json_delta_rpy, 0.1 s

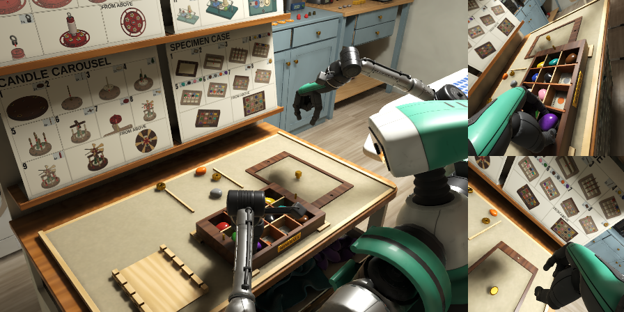R 579 -202 184, 2 1 -100, 100 0 2, 19, tips 15 23 124, 15 71 125, 6 43 74, -9 40 66, -21 39 59. L 424 202 46, -1 0 -100, -64 76 0, 14, tips 15 -26 124, 15 -65 125, 6 -45 63, -10 -43 56, -22 -42 51. Base. Camera -51 763 709, 60 -62 -50, -72 -70 1

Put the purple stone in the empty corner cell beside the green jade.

{"left": {"position": {"x": 0.4, "y": 0.0, "z": 1.3}, "grip": 0.00, "thumb": {"thumb_x": -1.0, "thumb_y": 5.0, "thumb_z": 2.0}, "index": {"index_x": -1.0, "index_y": -4.0, "index_z": 2.0}}}
